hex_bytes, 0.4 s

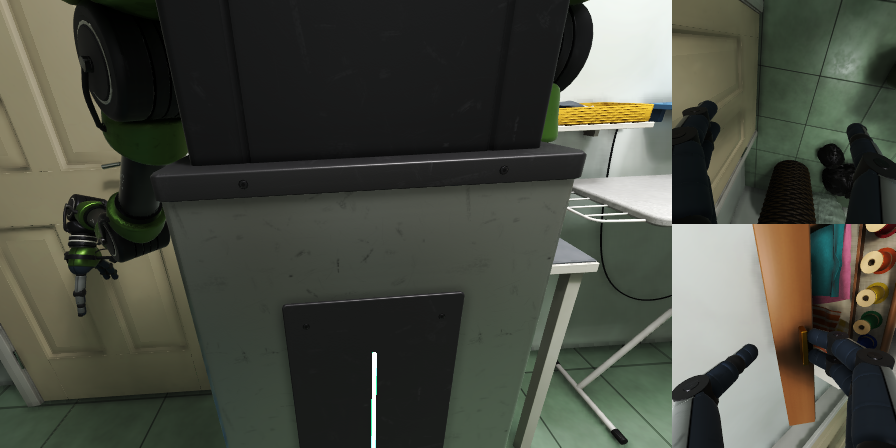R 138 214 906, -6 63 77, 0 77 -64, 50, tips 0 -36 145, 12 32 147, -12 32 147. L -695 498 753, -11 99 11, 10 12 -99, 126, tips 0 75 145, 12 -74 147, -12 -74 147. Base. Camera 1200, -1 39 92, 100 4 0

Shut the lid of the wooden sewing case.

8008827FE87B7F48099DB800800800800800800800800800800800800800800800000800800800800800800800800800800800800
